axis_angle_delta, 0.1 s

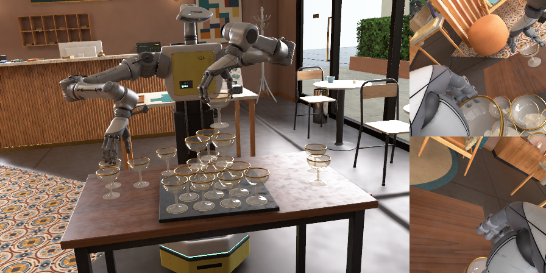R 606 -352 174, 0 1 -100, 88 -48 0, 103, tips 9 -9 133, 25 111 135, 7 111 135, -11 111 131. L 731 17 395, -1 0 -100, -29 96 1, 81, tips 11 -3 133, 25 -99 135, 6 -101 135, -11 -99 131. Base. Camera 1973 -175 609, -96 11 -27, 13 99 -6

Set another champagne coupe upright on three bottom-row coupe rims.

right position: -0.8 -3.0 -1.5; rotation: -0.12 0.00 -0.99 3.5; thumb: 0.0 0.0 0.0; index: 0.0 -0.1 0.0; middle: 0.0 0.1 0.0; ring: 0.0 0.0 0.0
left position: 2.5 -2.5 -3.5; rotation: 0.13 -0.52 0.85 1.8; gripper: 6.6; thumb: -0.3 -0.6 0.0; index: -0.1 0.1 0.0; middle: 0.0 0.2 0.0; ring: 0.1 0.2 0.0
base: 0.0 0.0 0.0
